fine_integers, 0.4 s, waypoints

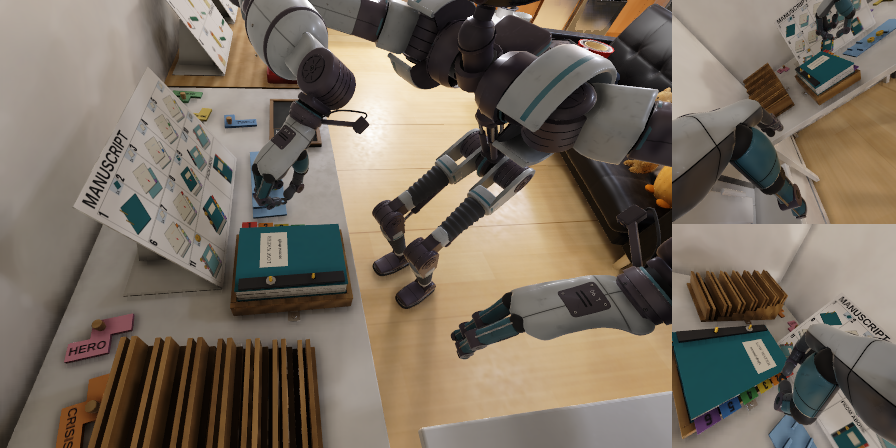R 659 47 127, 7 0 -100, 97 23 7, 2, tips 24 40 133, 27 71 136, 9 55 84. L 474 479 157, 0 0 -100, -92 39 0, 119, tips 22 14 152, 30 -130 154, 6 -130 154. Base. Camera 821 481 614, -37 -52 -77, -86 50 8
65936,4661,12746,19183,24191,740,217,2417,4037,13344,2692,7087,13618,857,5501,8414,47412,47886,15714,-17356,26153,-15,11900,2154,1362,15192,2990,-12962,15359,580,-13013,15448,0,0,0

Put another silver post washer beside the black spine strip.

66681,11680,12829,15315,26972,1008,0,2523,4544,13150,2791,6591,13320,857,5501,8214,47474,47894,15708,-17367,26139,-15,11900,2154,1362,15192,2990,-12961,15360,581,-13012,15448,1,14,-1
